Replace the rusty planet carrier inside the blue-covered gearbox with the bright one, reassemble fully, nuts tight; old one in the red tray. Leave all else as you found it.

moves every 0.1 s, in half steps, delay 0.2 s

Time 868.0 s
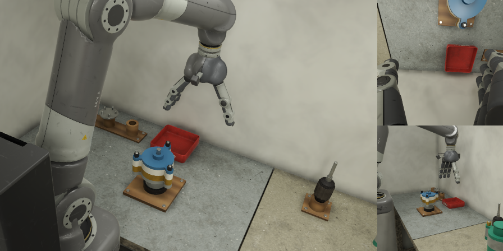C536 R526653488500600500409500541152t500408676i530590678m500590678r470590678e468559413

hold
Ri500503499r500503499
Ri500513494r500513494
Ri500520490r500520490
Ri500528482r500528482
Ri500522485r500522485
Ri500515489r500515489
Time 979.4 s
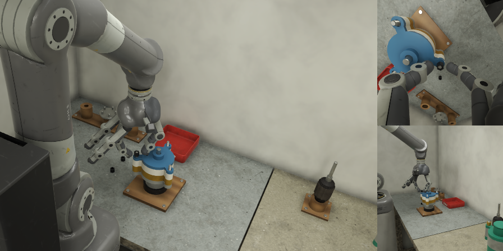C536 R485675462500600500404500471023t500475676i530625657m500522678r470625657e452556384

R500500500500592500500
R500500500500588500500
R500500500500562500500
R500500500500526500500
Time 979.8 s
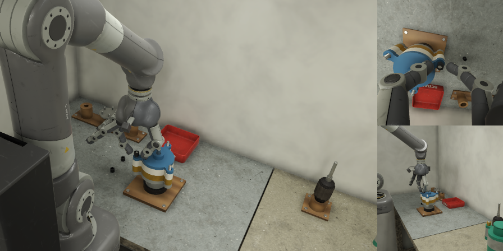C536 R485675462500600500407500537023t500475676i530625657m500522678r470625657e451556385

hold
hold
Rt500510500i500501499m500490500r500501499
hold
hold
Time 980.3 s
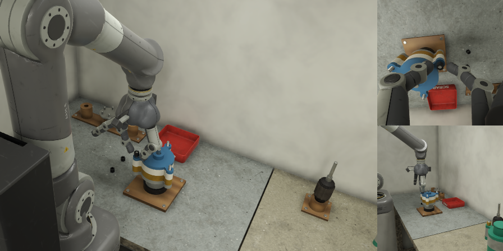C536 R485675462500600500416500555023t500476676i530625657m500522678r470625657e450556385

hold
Rt500506499m500494498
Rt500508498m500491497
Rt500510498m500488496
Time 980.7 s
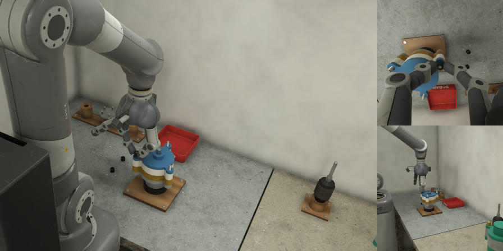C536 R485675462500600500416500555009t500483677i530626656m500516679r470626656e450556385

Rt500511497m500486495
Rt500512496m500484494
Rt500512494m500481492
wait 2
R498500500500520500500
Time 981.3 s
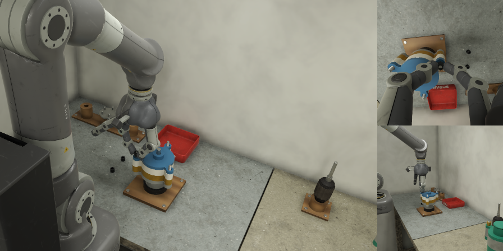C536 R485675462500600500416500554007t500485677i530626656m500515679r470626656e450556385

R498500500500544500500
R500500500500568500500
R500500500500584500500
R498500500500580500500
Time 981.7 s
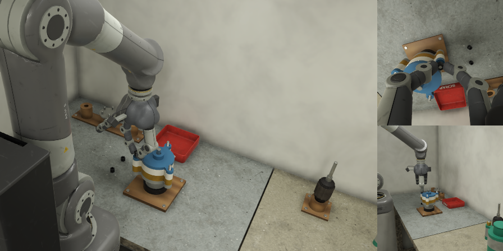C536 R485675462500600500431500572007t500485676i530626656m500515679r470626656e450556385

R498500500500564500500t500502500m500496499
R500500500500536500500t500503499m500494498
Rt500504499m500492497
Rt500506498m500490496
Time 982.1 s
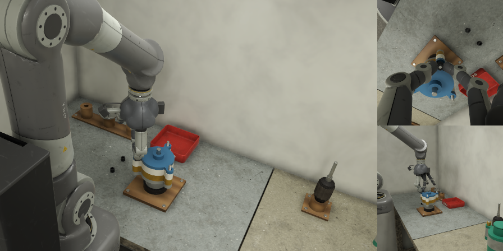C536 R485675462500600500478500597008t500483677i530626656m500515679r470626656e449556385

R500500500t500508497m500488495
R500500500500500500500t500507497m500490496
Rt500502499m500497499
R500500500500504500500t500499500m500501500
R500500500500528500500t500497500m500502500
